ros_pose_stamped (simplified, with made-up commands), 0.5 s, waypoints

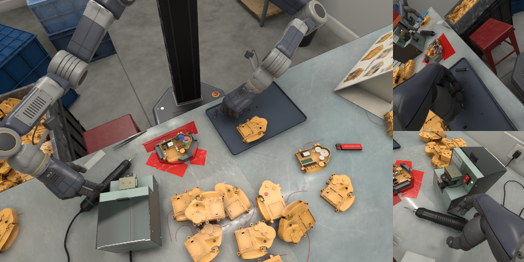R 562 -435 82, -23 20 -95, 85 51 -10, 60, tips 15 10 124, 23 84 125, 6 85 125, -10 40 66, -21 39 60. L 422 64 11, 0 -1 -100, -10 99 -1, 0, tips 17 -35 106, 19 -55 108, 7 -43 69, -9 -41 61, -21 -40 55. Base. Camera 883 -178 738, -50 11 -86, 28 96 -4
right_pose: {position: {x: 0.5619, y: -0.4348, z: 0.0824}, orientation: {x: -0.494, y: -0.855, z: -0.028, w: 0.153}}
right_gripper: {position: 0.0600}
right_thumb: {thumb_x: 0.0151, thumb_y: 0.0095, thumb_z: 0.1245}
right_index: {index_x: 0.0232, index_y: 0.0845, index_z: 0.1250}
right_middle: {middle_x: 0.0060, middle_y: 0.0846, middle_z: 0.1253}
right_ring: {ring_x: -0.0100, ring_y: 0.0402, ring_z: 0.0663}
right_little: {little_x: -0.0214, little_y: 0.0393, little_z: 0.0597}
left_pose: {position: {x: 0.4221, y: 0.0637, z: 0.0115}, orientation: {x: 0.051, y: -0.999, z: 0.007, w: 0.002}}
left_gripper: {position: 0.0000}
left_thumb: {thumb_x: 0.0174, thumb_y: -0.0349, thumb_z: 0.1058}
left_index: {index_x: 0.0187, index_y: -0.0546, index_z: 0.1081}
left_middle: {middle_x: 0.0067, middle_y: -0.0434, middle_z: 0.0688}
left_ring: {ring_x: -0.0095, ring_y: -0.0410, ring_z: 0.0612}
left_little: {little_x: -0.0213, little_y: -0.0402, little_z: 0.0550}
base: {forward: 0.0000, left: 0.0000, turn_left: 0.000}

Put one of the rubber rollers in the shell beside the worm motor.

right_pose: {position: {x: 0.5624, y: -0.4352, z: 0.0820}, orientation: {x: -0.492, y: -0.856, z: -0.027, w: 0.154}}
right_gripper: {position: 0.0605}
right_thumb: {thumb_x: 0.0153, thumb_y: 0.0097, thumb_z: 0.1245}
right_index: {index_x: 0.0237, index_y: 0.0853, index_z: 0.1246}
right_middle: {middle_x: 0.0060, middle_y: 0.0848, middle_z: 0.1253}
right_ring: {ring_x: -0.0100, ring_y: 0.0403, ring_z: 0.0663}
right_little: {little_x: -0.0210, little_y: 0.0396, little_z: 0.0595}
left_pose: {position: {x: 0.4335, y: 0.0294, z: 0.0408}, orientation: {x: 0.164, y: -0.986, z: -0.010, w: 0.002}}
left_thumb: {thumb_x: 0.0182, thumb_y: -0.0358, thumb_z: 0.1049}
left_index: {index_x: 0.0187, index_y: -0.0520, index_z: 0.1067}
left_middle: {middle_x: 0.0066, middle_y: -0.0434, middle_z: 0.0693}
left_ring: {ring_x: -0.0096, ring_y: -0.0407, ring_z: 0.0619}
left_little: {little_x: -0.0206, little_y: -0.0404, little_z: 0.0553}
base: {forward: 0.0001, left: 0.0000, turn_left: 0.000}
